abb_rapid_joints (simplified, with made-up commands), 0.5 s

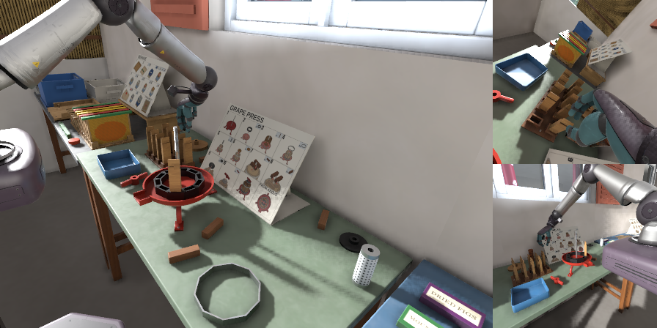R joints -1 57 13 69 35 55 -103, 615 207 189, -1 5 -100, 0 100 5, 18, tips 15 30 124, 24 63 125, 7 63 125, -10 40 66, -22 39 59. Torso joints 741. Base. Camera 160 -727 569, 56 69 -46, 79 -61 5
MoveAbsJ [-0.9,56.9,13.1,68.9,35.4,55.3,-102.9], v10, fine, tool0;
g_MoveTo 17.6;
Set_thumb [15.0,30.4,124.2];
Set_index [23.8,63.2,124.9];
Set_middle [6.6,62.7,125.3];
Set_ring [-10.0,39.9,66.0];
Set_little [-21.6,39.5,59.4];
Set_torso [741.2];
Set_base [0.0,0.0,0.0];

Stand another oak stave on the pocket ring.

MoveAbsJ [-3.2,63.2,13.4,62.4,34.0,55.5,-103.4], v100, fine, tool0;
g_MoveTo 17.4;
Set_thumb [15.0,31.1,124.2];
Set_index [23.8,62.6,125.0];
Set_middle [6.7,63.3,124.9];
Set_ring [-10.1,39.8,66.0];
Set_little [-21.3,39.5,59.5];
Set_base [0.0,-0.1,0.0];
